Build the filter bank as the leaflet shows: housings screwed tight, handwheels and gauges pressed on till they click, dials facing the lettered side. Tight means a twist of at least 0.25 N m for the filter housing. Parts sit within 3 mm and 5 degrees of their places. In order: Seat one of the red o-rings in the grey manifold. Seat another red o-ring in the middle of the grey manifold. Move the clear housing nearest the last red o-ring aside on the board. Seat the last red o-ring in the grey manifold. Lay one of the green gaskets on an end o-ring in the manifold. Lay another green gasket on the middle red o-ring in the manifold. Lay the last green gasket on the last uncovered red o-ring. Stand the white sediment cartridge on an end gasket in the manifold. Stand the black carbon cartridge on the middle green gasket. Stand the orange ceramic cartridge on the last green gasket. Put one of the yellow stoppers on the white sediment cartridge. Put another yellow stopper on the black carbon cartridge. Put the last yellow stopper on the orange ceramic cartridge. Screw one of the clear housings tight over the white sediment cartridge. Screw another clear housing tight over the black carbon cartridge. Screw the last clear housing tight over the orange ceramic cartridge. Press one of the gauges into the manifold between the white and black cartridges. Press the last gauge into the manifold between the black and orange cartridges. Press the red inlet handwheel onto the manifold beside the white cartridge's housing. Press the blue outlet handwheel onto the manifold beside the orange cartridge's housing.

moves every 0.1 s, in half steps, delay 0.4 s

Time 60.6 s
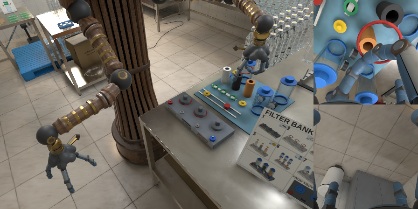C543 R381732386500600500526500404195t500390679i609500679m500609679r391500679e448655465 L624686499500600500465500594000t500508662i616500677m500491662r384500677e613611603

L395568469500576500500e492530439
L402562472500574500500e490528440
L411556476498572501500e490522443
L432548482498554501500
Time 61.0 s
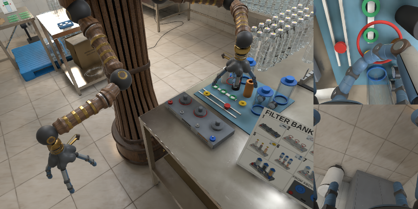C543 R381732386500600500526500404195t500390679i609500679m500609679r391500679e448655465 L601701492500600500526500597000t500508662i616500677m500491662r384500677e612617595

L459542491498524501500
L481530496
hold
L497500502500500500500t500495496m501507495r501500500
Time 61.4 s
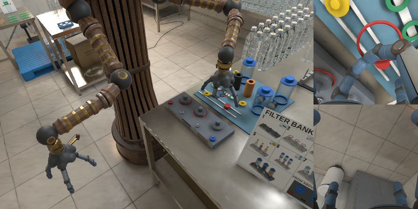C543 R381732386500600500526500404195t500390679i609500679m500609679r391500679e448655465 L580715485500600500575500567000t500508662i616500677m500491662r384500677e610622583

Lt500497498m501504497
Li501500499r499500499
L500504500i502500499r498500499
L503516501r497500499
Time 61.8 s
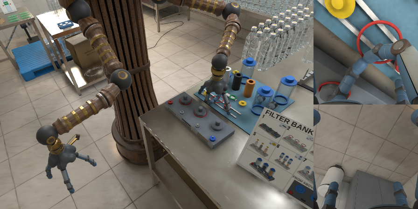C543 R381732386500600500526500404195t500390679i609500679m500609679r391500679e448655465 L575722483499600500581501558000t500508662i616500677m500491662r384500677e609626579

L503518501
hold
L500498500499500498500
Lt500496497m501506496
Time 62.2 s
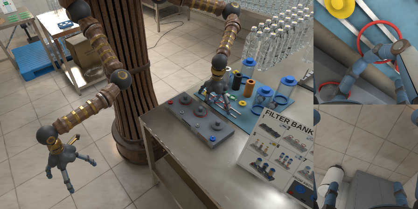C543 R380732386500600500526500404195t500390679i609500679m500609679r391500679e448655465 L575723483499600500582501558000t500508662i616500677m500491662r384500676e609626579

Lt500497498i499500500m501504497r501500501
Li499500500r501500500
Lt500498498i501500500m501503498
Lt500499499i501500500m500501499r500500499
